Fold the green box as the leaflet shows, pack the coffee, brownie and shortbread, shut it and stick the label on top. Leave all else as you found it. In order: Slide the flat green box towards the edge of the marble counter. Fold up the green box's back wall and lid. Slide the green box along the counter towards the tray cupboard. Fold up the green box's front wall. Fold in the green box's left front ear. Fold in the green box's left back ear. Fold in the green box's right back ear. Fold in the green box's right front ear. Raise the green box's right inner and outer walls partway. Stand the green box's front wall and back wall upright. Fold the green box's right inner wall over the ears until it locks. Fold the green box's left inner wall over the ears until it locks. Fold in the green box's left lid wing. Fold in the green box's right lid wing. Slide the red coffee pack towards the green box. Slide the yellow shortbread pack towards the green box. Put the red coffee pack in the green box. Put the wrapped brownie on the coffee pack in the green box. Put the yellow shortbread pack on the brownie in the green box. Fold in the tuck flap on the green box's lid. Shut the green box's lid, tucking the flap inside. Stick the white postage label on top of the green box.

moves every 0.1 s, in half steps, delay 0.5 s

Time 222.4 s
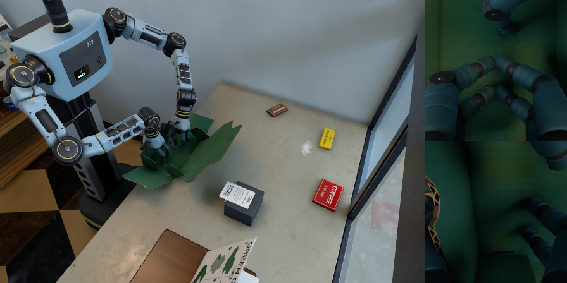C548 R444754460501600500589499455059t518462631i519537631m481537630r481462631e384696414 L465752472479587455410501545000t519506631i519492631m481492630r481506630e461686569

L517400516507518490500
Rt500501500i500504501m500505501 L517416516506532481500
L520440513508548471500i500504498
Ri500505501m500505501r500500499 L521460511508560466500
Rm500506501 L521470511510564463500r500496498
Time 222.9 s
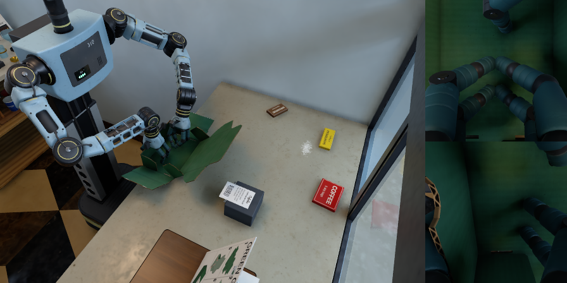C548 R445754460502600499589498455057t519462631i519536631m481536631r481462631e384696414 L466749473479587456411501545000t519506631i519492631m481493631r481505631e461685570

Rt499500499 L521474511508566462500e514468484
Ri500506501 L521476511508566462500e513468486
Rm500507501 L523480512508566462500e512468488
Rr500500501 L524482510508566462500
Ri500506500 L524486510510566463500
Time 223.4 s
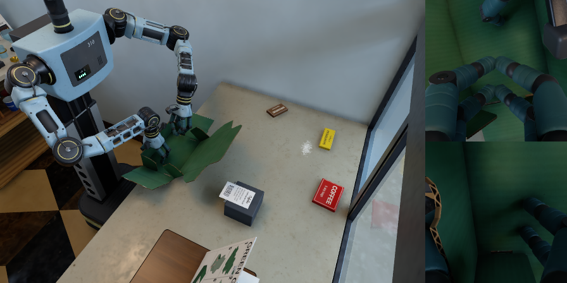C548 R445754460502600499589498455057t519462632i519536631m481536631r481462631e383696414 L469734477483593467429512569000t519506631i519493630m481493631r481506631e464677570

Rm500507501 L524488510509566465500m500504498
Ri500507500 L532492512512566468500
Rt501500500m500508500 L546498514518568475500
Ri500502500 L557504514524568480500r500497498
Ri500498500m500509500 L562512514530568482500
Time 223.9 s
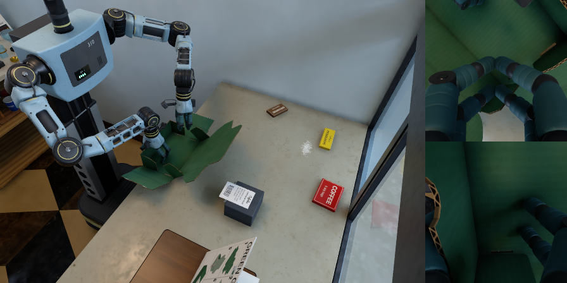C548 R444754460502600499589498455058t518462631i519537631m481537631r481462631e383696414 L474729480497597477474522594000t519506631i519493630m481493631r481506631e467671568

Ri500497500 L552520512525556487500i500503499
Ri500496500m500510501 L532524507517534492500
Rt500501501i500496500 L511526505506516496500
Ri500495500 L498526505
Ri500495500m500511501r500501500 L483522508502500501500
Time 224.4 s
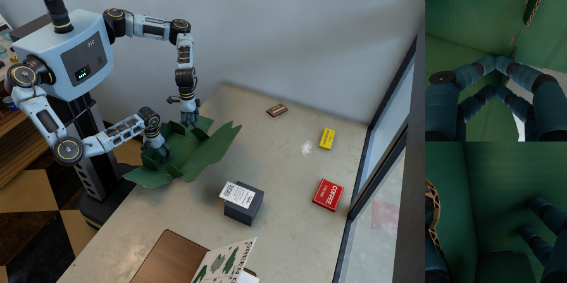C548 R445755460502600499589498455064t519462631i519542631m481536631r481462631e384696414 L483729483508599487526510596000t519506631i519493630m481493630r481506630e468667566

Rt499501500i500495500 L468516514502500505500
Ri500495500 L455512522505500509500
Ri500495500m500511501 L451514527506500511500m500502499e499500517
Ri500495500 L449518526507500514500m500501499r500499499
Rm500511501 L452524525507500514500m500500499
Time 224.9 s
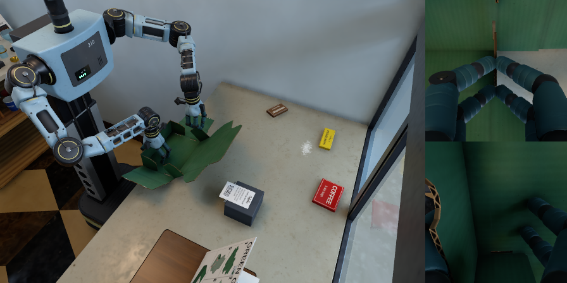C548 R445755460502600499589498455062t519462631i519541631m481537631r481462631e383696414 L488734485511599494545500589000t519505631i519492630m481493630r481506630e468668562

Rm500511501 L461524520506500511500r500500499
Rm500512501 L475520513m500499500r500501500
L486514507
Lm500499500
Ri500498501 L497506501r500501500
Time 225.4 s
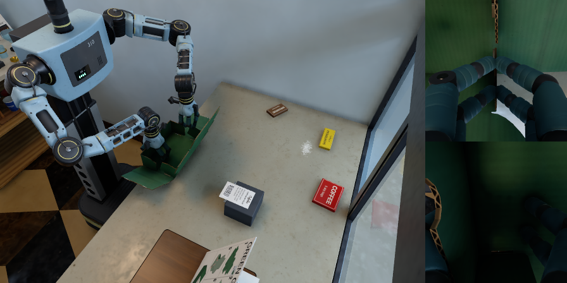C548 R444754460502600499589498455059t518462631i519538631m481537631r481462631e384696414 L479736489505600498546500589000t519505631i519492630m481494629r481505629e468668565

Rt501500499m500513500 Lt500495498i500507497m500503499r500497499
Li500508497m500504499r500496499
Ri500499500 L500502500m500505499r500495499
Ri500500501m500503500
R497504501t500505500i500494500m500495500r500507499 Lt500496499m500505499
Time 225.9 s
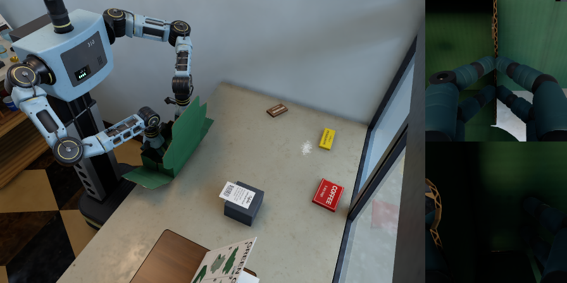C548 R444754460502600499589498455058t518462631i519537631m481537631r481462631e384696414 L474739491501600500545500589000t519505631i519492630m481493629r481505629e467670566

R491466505t500507500i500491499m500489500r500510499 Lr500496499
R483420508i500490499m500489500 Lt500495498i500507497
R477380507501500503500t500507500i500489499m500488500r500510499 Lm500505498r500495498
R471370502500498500500t500508499i500489499m500488499r500511499e508462473
R469396482502480490500t500509498i500491498m500488498r500512498
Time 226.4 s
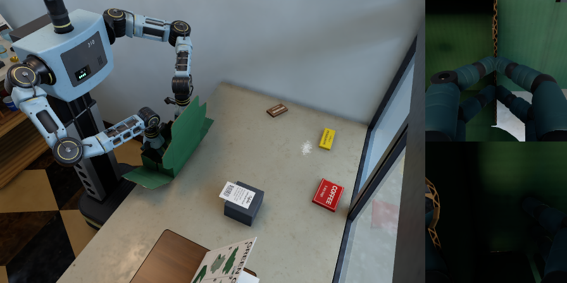C548 R445755460502600500589498455057t519462630i519535631m481548631r481462631e383696414 L474739491501600500546500589000t519504630i519494630m481494629r481504629e467670566

R468430458505460483500t500498501i500507501m500497500r500495501 Lm500506498r500494498
R476464459505462485500
R485484474504476491500i500510502
hold
hold
